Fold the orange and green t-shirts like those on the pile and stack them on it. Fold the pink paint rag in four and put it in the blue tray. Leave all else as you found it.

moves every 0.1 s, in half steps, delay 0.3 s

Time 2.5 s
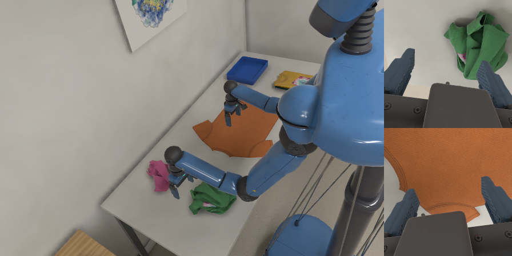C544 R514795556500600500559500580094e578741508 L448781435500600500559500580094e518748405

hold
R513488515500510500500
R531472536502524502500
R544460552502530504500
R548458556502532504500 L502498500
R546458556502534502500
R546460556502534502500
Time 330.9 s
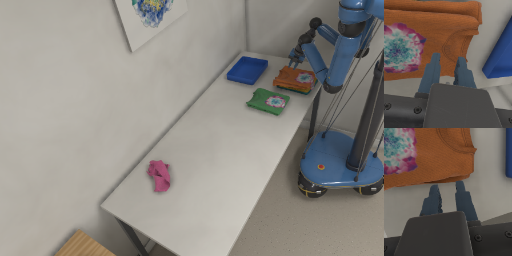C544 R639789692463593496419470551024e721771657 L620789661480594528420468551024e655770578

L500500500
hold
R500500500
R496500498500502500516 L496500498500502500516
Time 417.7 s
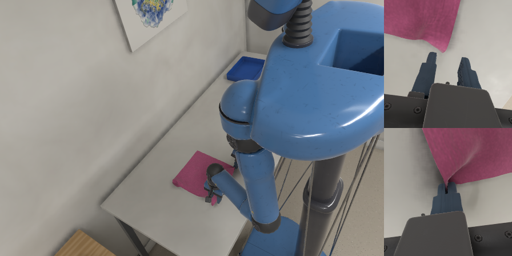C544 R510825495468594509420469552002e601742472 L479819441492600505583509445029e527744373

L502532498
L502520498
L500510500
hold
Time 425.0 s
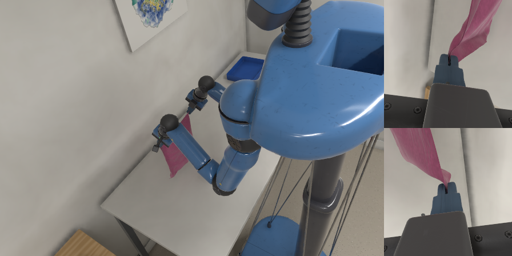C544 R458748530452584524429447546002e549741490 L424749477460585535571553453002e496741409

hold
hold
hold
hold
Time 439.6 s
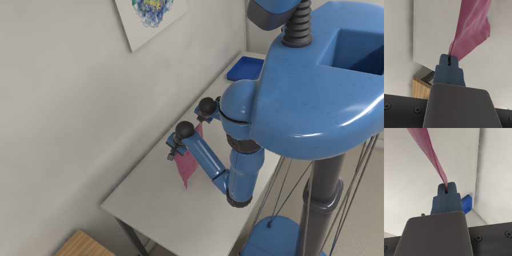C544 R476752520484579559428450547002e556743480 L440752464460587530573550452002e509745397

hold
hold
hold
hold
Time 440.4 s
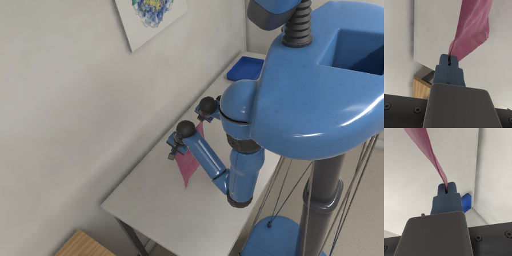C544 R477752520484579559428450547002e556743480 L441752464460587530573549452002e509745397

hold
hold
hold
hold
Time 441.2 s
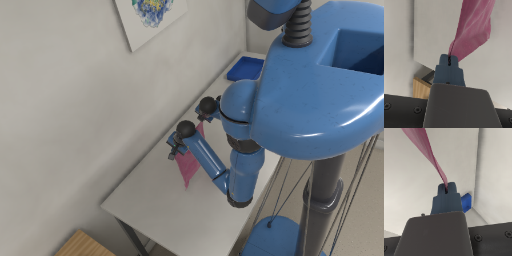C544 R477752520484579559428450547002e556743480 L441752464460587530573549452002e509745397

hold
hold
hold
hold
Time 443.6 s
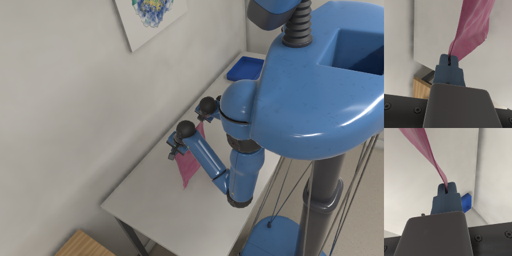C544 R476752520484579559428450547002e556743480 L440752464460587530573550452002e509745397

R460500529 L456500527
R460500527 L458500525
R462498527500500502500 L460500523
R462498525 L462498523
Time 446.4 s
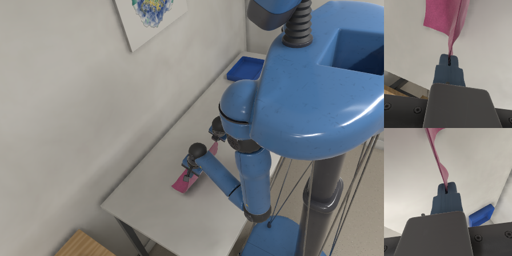C544 R493784509492586550422463551002e577746478 L457784453472593523578536449002e524745380

R540534475496500496500 L538532473
R540534475498500496500 L540534473498500496500
R538532477498500496500 L538532475498500496500
R523518486 L521520484
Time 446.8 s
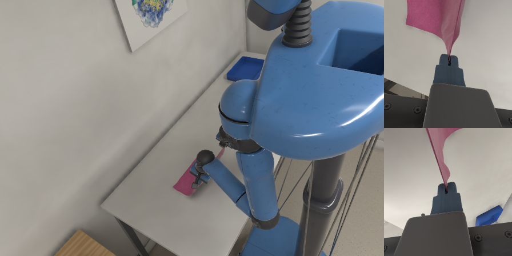C544 R502792504494587548421467552002e585745479 L465791447474594521579533448002e530743372

L506506494
hold
hold
L498500500498500500500
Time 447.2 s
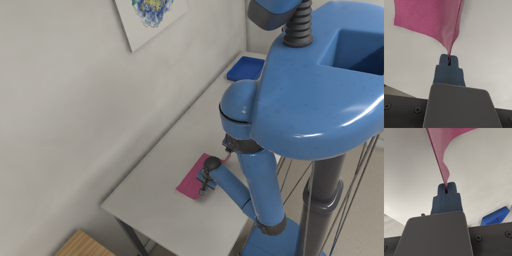C544 R507796500496588548421468552002e589745480 L471796444476595521579531448002e532742367

hold
R494500506 L492498505
R475500516 L475498516
R460500525 L460498525
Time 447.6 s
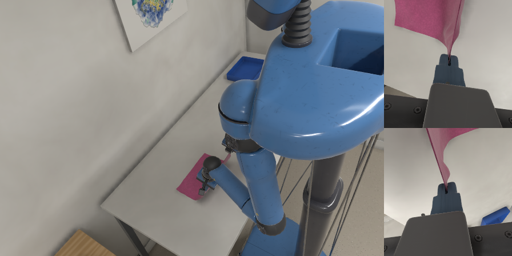C544 R507796501496588548421468552002e589745480 L471796444476595520579531448002e532742368

R456498531 L456500529
R456502529 L456502529
R460508527500500498500 L458508525
R462512525 L460514523
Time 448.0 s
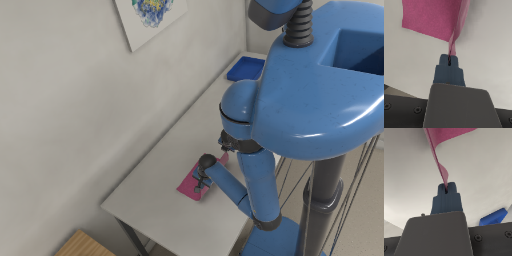C544 R500796505496588547421468552002e582745478 L463796449476595520579531448002e528744375

R460514525498500500500 L460514525500498498500
R460514525 L460514525
R460514527 L460514525498500500500
R462518525500500498500 L462518523498500500500
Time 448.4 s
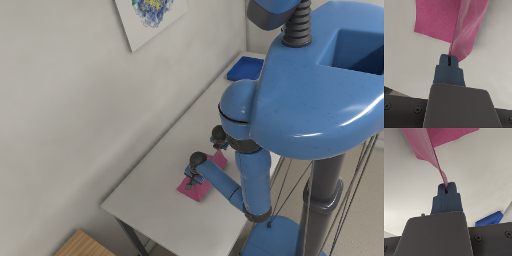C544 R491798511497588547420470552002e572746479 L454798455477595520580530448002e521745384

R464524523 L464524521498500498500
R468528520498500498500 L466530520
R471532518498500498500 L469532518498500498500
R471534518498500498500 L471532518
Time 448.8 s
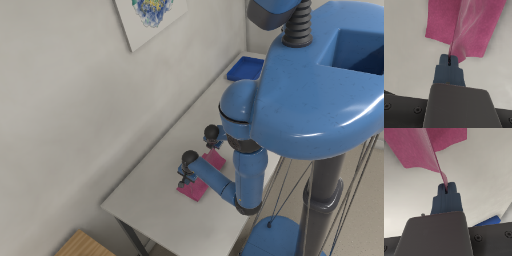C544 R482803517498588547420470552002e562745480 L446803460478596519580528448002e514745391

R470534520498500498500 L471532518498500498500
R473536518498500496500 L473536516498500496500
R477540514496500496500 L475540514496500496500
R479542512496500496500 L479542512496500496500
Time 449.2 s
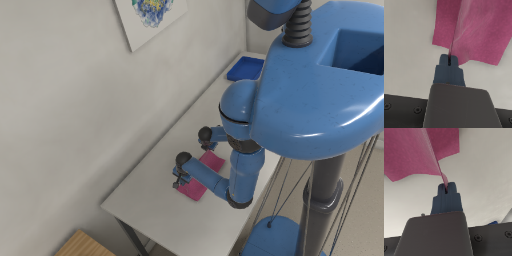C544 R475810521500589545420473553002e553743482 L439810464480596518581526447002e507744398

R479544510496500494500 L481544509496500496500
R485534509496500494500 L486534505496500496500
R494516504 L494516504
hold
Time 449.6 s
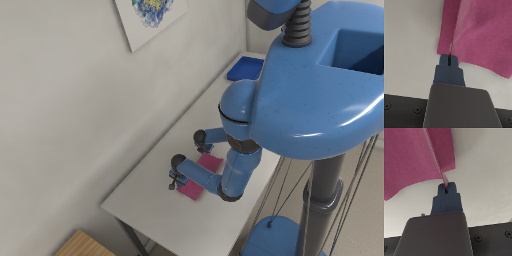C544 R470820524503590543419477554002e542739485 L434820467483597515582522447002e499742405

hold
hold
R502498500
hold
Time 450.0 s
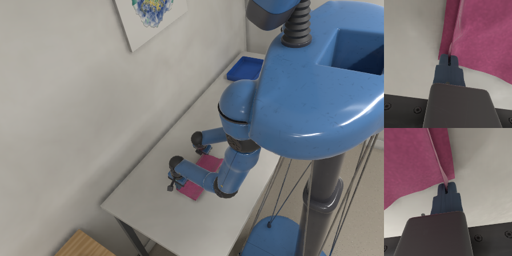C544 R469822524504591542418479554002e539737486 L433822468484598514582521446002e498741407

R498506504 L496508502498500498500
R496514506498500498500 L494516504498500496500
R494518506496500496500 L492520505498500496500
R496518506496500496500 L492522505
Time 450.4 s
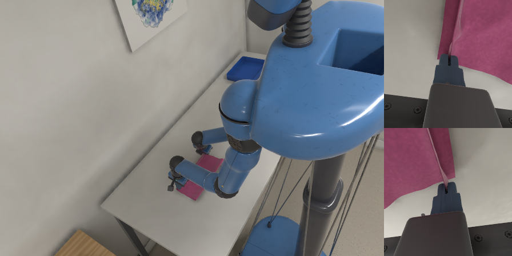C544 R469823525505591542418479554002e538737486 L433823468485598514582520446002e497741407

R496512504 L494514504498500498500
L498506500
hold
hold
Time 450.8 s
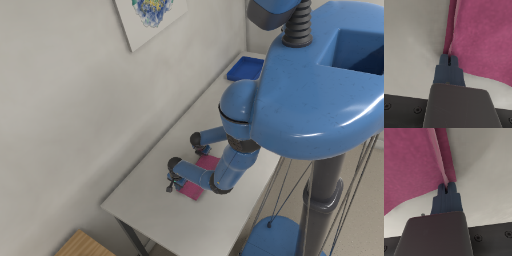C544 R468826526507591540418482554002e533734488 L431827469487598513582518446002e493739411

hold
R502502500500500498521 L500500500498500500521
hold
R500500502
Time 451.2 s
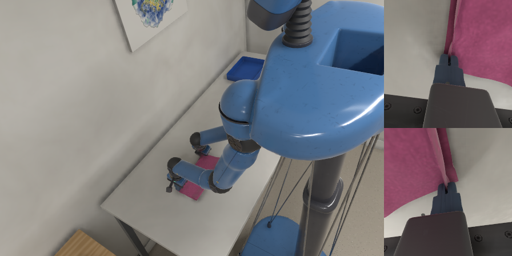C544 R468826526506591540418482554002e533734487 L431827469488598513582518446002e492739411

hold
L500498498
hold
hold
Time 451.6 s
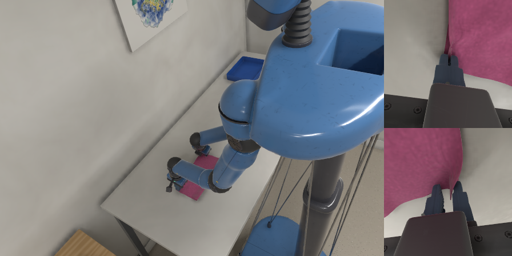C544 R468826526507591540418483554023e532734488 L431827469488598512582517446014e492739411

hold
R498500500 L500500502
R492500505 L491500507
R483500511 L483500511
R479500514 L481502513
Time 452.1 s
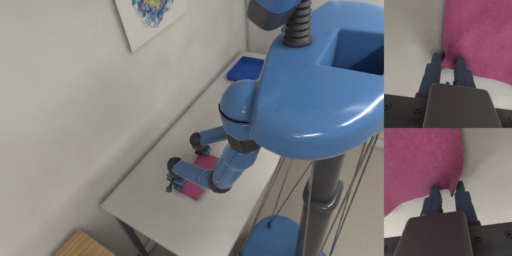C544 R468826526507591540418483554023e532734488 L431827469488599512582517446023e492739411

R479500514 L481502513
R479500512500500502500 L479500512502500502500
R479498512502500504500 L479498512
R481498513 L479496514502500504500
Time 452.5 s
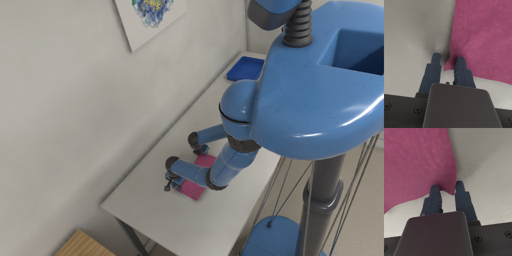C544 R464827528507591540418483554023e525729490 L428828471488599512582517446023e488736415

R481494513504500504500 L481494513504500504500
R485484509504500506500 L485482509506500506500
R494472504504500506500 L492470503506500506500
R498462502505500508500 L498460502505500508500
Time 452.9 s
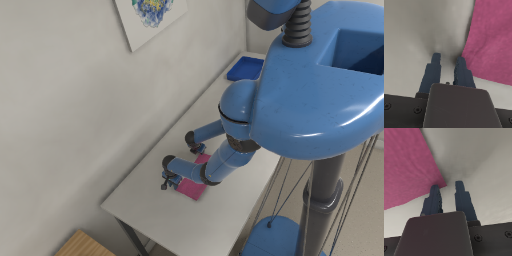C544 R460826531505591541418480554023e517723492 L423827474485598513582520446023e484734418

R500452500507498511500 L500448502505498510500
R502442498507498513500 L502440500505500510500
R508434495499498512500 L508432495505500508500
R515426491493496512500 L515426489504500504500
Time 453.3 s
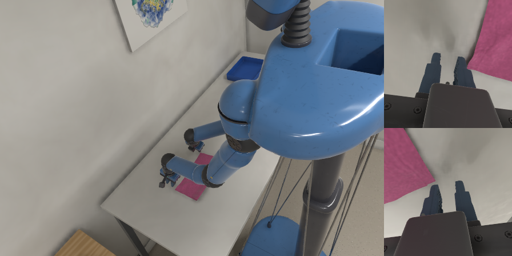C544 R458820532500589545420473553023e529732489 L421820475480596518581526447023e490738413

R519422489491496511500 L519424487502500504500
R519430489491496509500 L519430489502500504500
R511460493496496506500 L513460493
hold
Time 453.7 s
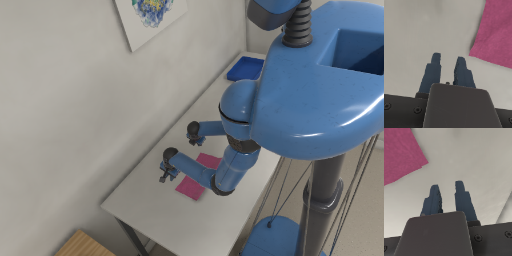C544 R460804531490590543421467552023e544739486 L423804474475594521579533448023e497741407

R498500502
hold
hold
R502500498498504500513 L500496496
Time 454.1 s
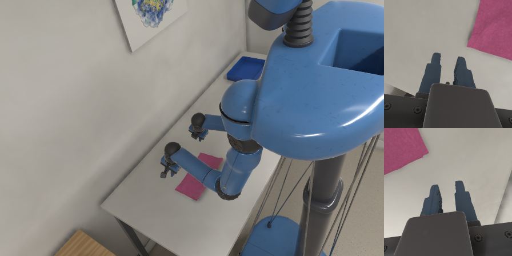C544 R462797529486590540421465551023e547741486 L426797472473594521579534449023e499742405

R508496497494514502500 L500488480
R512494495490526503500 L495480463
R512492495490530503500 L493478455
R511492493488530503500 L494478453498500500500
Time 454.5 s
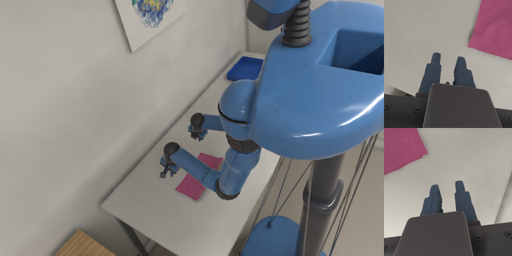C544 R462797529487591539423466553025e547741486 L425797472473594521579534449023e500742404

R511494493488532503500 L492478453
R512494495488532503500 L493478455
R514494495488530503500 L493478455
R515494493488530503500 L493478455498500500500
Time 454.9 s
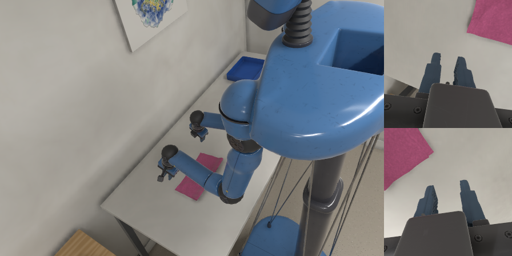C544 R465796528493594534438470572036e546740487 L424792462473594521579534448023e502744400

R513494493490532503500 L493478455
R511492493490532503500 L493478455
R511492493488530503500 L493478455498498498500
R512494495488530505500 L493478455
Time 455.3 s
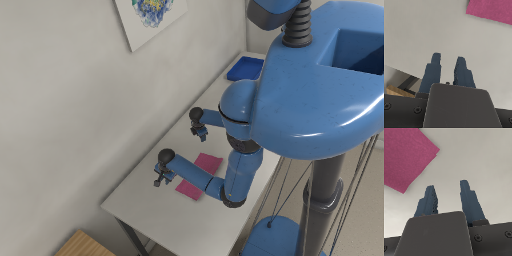C544 R468794527498597526458476587036e545740488 L422787452474594520579533448023e504744396

R512494495488530505500 L493476455498500500500
R513494493488530503500 L493476455
R513494493488532503500 L493478455
R511492493488532503500 L494478453
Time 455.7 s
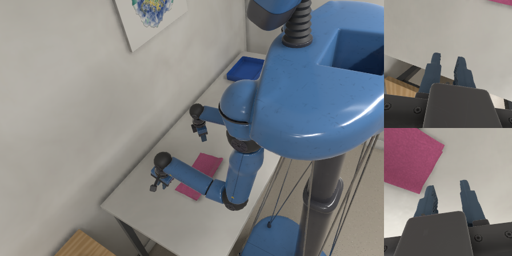C544 R470793525500598517481483597036e546740489 L420782442474595519579532448023e505745394

R511492493488530503500 L491478455498500500500
R511492493488530503500 L491478455
R511494493488530503500 L493478455
R510494495490530503500 L493476455498498500500
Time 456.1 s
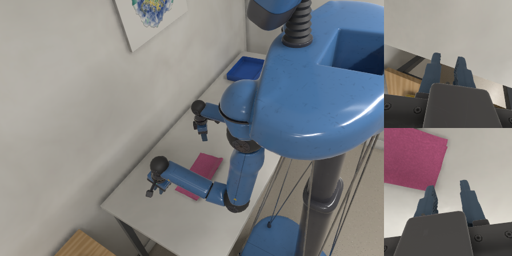C544 R473791524500600508505492600036e547740490 L419777432474595519579532448023e505745393

R510492495490532503500 L493476455
R509492493488532503500 L493478455
R509492493488530503500 L493478455498500500500
R511494493488528503500 L493478457
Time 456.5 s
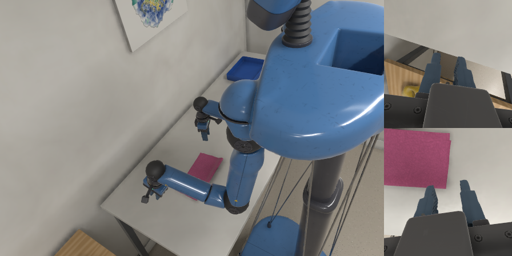C544 R475790523499600499529501596036e549741491 L417772422474595518580531448023e504745391

R506496496494518502500 L496486474
hold
R500498500500500500500
R500500500
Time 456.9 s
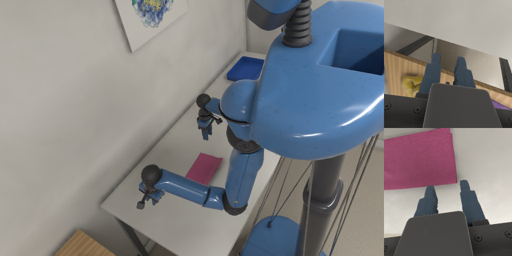C544 R477789521495599491549510587036e551741491 L416767413474595517580531448023e503744390

L500502500
R500508500e500508500 L500508500e498508500
R500522500e500524500 L500522500e498524500
R500536500e500538500 L500536500e498538500
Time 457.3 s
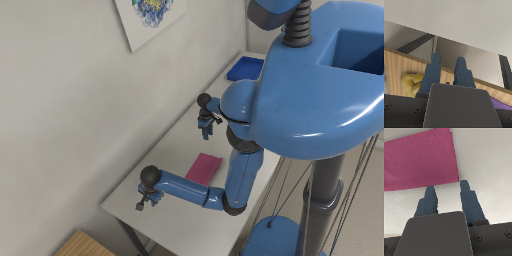C544 R477788521495599491550510586036e551741491 L416767412474595517580531448023e503744390

R500548500e502544500 L500548500e502542500
R500552500e502542500 L500552500e504542500
R500546500e502540500 L500546500e502540500
R500540500e500540500 L500540500e500540500
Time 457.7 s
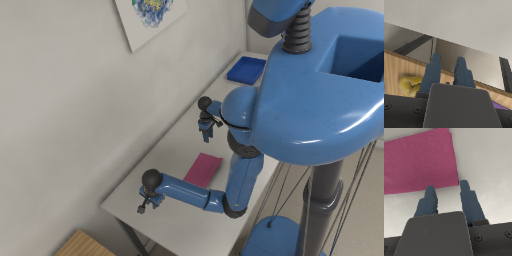C544 R477796521495599491550510586036e551748491 L416775412474595517580531448023e503752390

R500538500e500540500 L502538500e498540500
R500538500e500542500 L502540500e500540500
R500538500e500540500 L500538500e498540500
R500532500e500540500 L500532500e496540502
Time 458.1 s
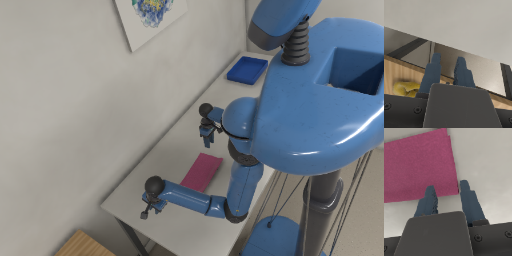C544 R477806521495599491550510586036e551757491 L416785412474595517580531448023e503761390

R500520500e500534500 L500520500e494534502
hold
hold
hold
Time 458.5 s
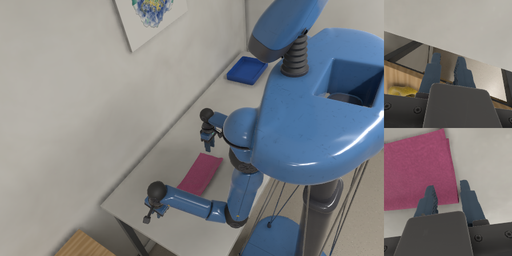C544 R477813521495600491550510586036e551766491 L416792412474595517580531448023e503769390

hold
hold
R500526500
R500552498
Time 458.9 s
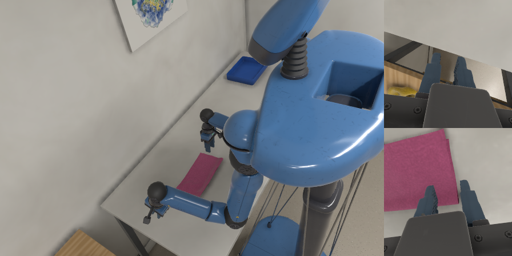C544 R477813521495599491550510586036e551766491 L416792412474595517580531448023e503769390

R502560498498498500500
R502556500
R500540500500500502500
R500522500
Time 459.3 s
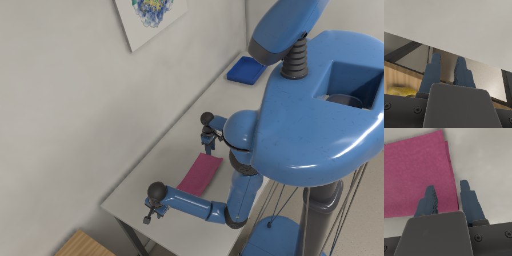C544 R477822521495599491549510586036e551766491 L416792412474595517580531448023e503769390

R500514500
R500514500
hold
hold
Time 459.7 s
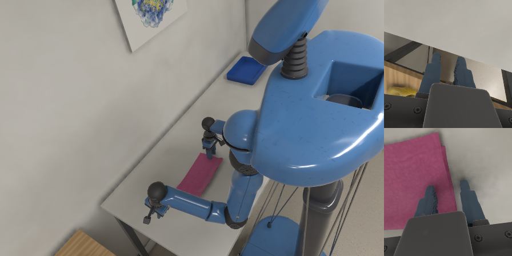C544 R477829521495599490549511586036e552766491 L416792412474595517580531448023e503769390

hold
R498506496500500500464
R497508492
R495508490
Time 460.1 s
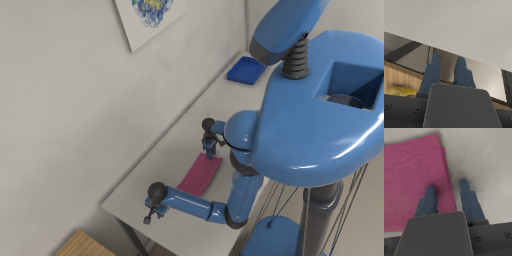C544 R477829521495599491549510586036e551766491 L416792412474595517580531448023e503769390

R493508487
R491506483496500502500
R493506485
R497512488
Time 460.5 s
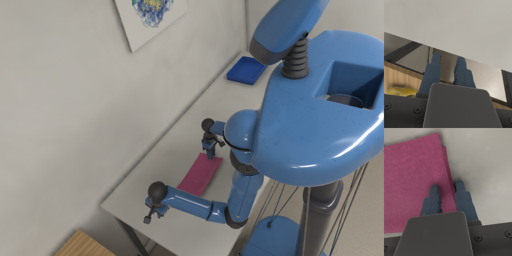C544 R476829520495600492549509587012e551766490 L416792413474595517580531448023e503769390

R497510490
hold
hold
hold
